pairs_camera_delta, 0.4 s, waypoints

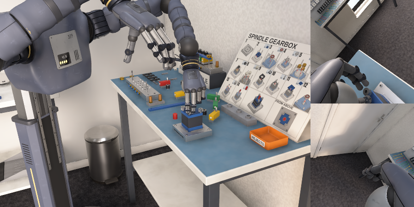R -15 -100 748, 5 92 38, 87 14 -47, 96, tips 15 -12 123, 21 106 124, 4 106 125, -13 107 122, -28 104 102. L 121 17 1151, 5 92 39, -6 -39 92, 17, tips 15 -31 124, 23 -62 125, 6 -63 126, -10 -40 65, -22 -39 59. Base. Camera 575, -5 -92 -38

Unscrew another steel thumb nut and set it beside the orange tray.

R: position x=+0 y=+0 z=+0 | L: position x=+0 y=+1 z=+1 rotation rx=+1.4 ry=+27.5 rz=+11.6 grip=-1 thumb thumb_x=+0 thumb_y=+0 thumb_z=+0 index index_x=+0 index_y=+0 index_z=+0 middle middle_x=+0 middle_y=+0 middle_z=+0 ring ring_x=+0 ring_y=+0 ring_z=+0 little little_x=+0 little_y=+0 little_z=-1 | base forward=+0 left=+0 turn_left=+0.0
